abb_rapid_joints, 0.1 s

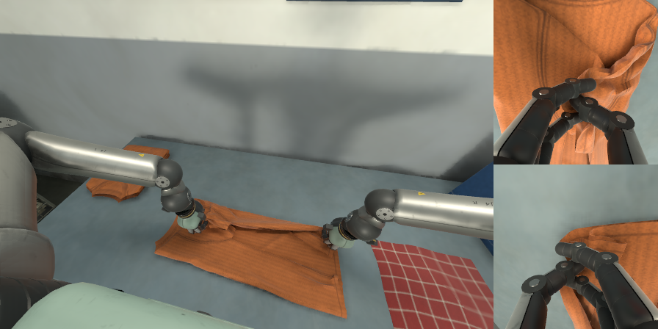R joints 93 49 -122 122 -57 -28 -18, 460 -233 43, 27 0 -96, -96 9 -27, 0, tips 0 3 141, 23 -14 140, 0 16 150, -23 -12 140. L joints 98 57 -124 132 -62 -23 -24, 395 258 67, 17 -1 -99, 98 -7 17, 0, tips 0 1 140, 23 14 139, 0 -13 151, -23 11 140. Torso joints 763. Base. Head 12 45. Camera 134 17 693, 69 15 -71, 21 -98 0
T_ROB_R: MoveAbsJ [93.1,49.2,-122.2,122.1,-56.6,-28.2,-18.3], vmax, fine, tool0;
T_ROB_R: g_MoveTo 0.0;
T_ROB_R: Set_thumb [0.0,3.0,140.7];
T_ROB_R: Set_index [23.0,-14.0,139.8];
T_ROB_R: Set_middle [0.0,16.0,149.8];
T_ROB_R: Set_ring [-23.0,-12.5,139.9];
T_ROB_L: MoveAbsJ [98.4,56.6,-124.4,131.8,-62.1,-23.4,-24.3], vmax, fine, tool0;
T_ROB_L: g_MoveTo 0.0;
T_ROB_L: Set_thumb [0.0,0.8,140.2];
T_ROB_L: Set_index [23.0,13.9,139.1];
T_ROB_L: Set_middle [0.0,-12.7,150.9];
T_ROB_L: Set_ring [-23.0,10.7,140.3];
Set_torso [763.5];
Set_base [0.0,0.0,0.0];
Set_head [12.0,44.9];

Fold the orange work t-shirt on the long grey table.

T_ROB_R: MoveAbsJ [93.1,49.3,-122.5,122.3,-56.2,-28.6,-18.4], vmax, fine, tool0;
T_ROB_R: Set_thumb [0.0,20.3,128.3];
T_ROB_R: Set_index [23.0,-14.1,139.8];
T_ROB_R: Set_middle [0.0,-10.7,138.4];
T_ROB_R: Set_ring [-23.0,-15.0,138.4];
T_ROB_L: MoveAbsJ [96.0,57.1,-122.8,131.9,-62.7,-25.1,-24.7], vmax, fine, tool0;
T_ROB_L: g_MoveTo 0.5;
T_ROB_L: Set_thumb [0.0,-15.9,128.8];
T_ROB_L: Set_index [23.0,14.0,139.1];
T_ROB_L: Set_middle [0.0,15.0,138.1];
T_ROB_L: Set_ring [-23.0,11.4,139.7];
